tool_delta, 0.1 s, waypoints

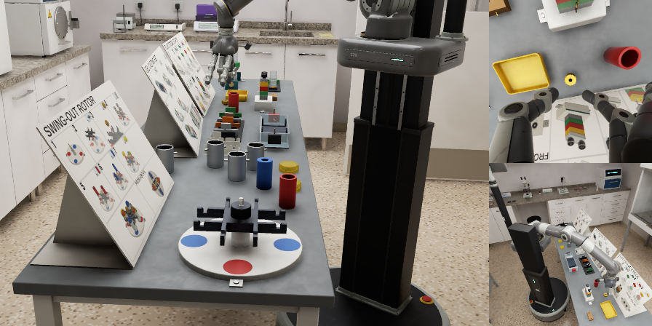R -67 416 2150, 0 100 0, -30 0 -95, 42, tips 0 -33 176, 30 125 156, 0 31 178, -30 124 157. Base. Camera 519, 1 34 94, 100 -2 0

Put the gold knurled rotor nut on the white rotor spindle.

R500500513500500500501t500500500i500501499m500499500r500500500 B500500500
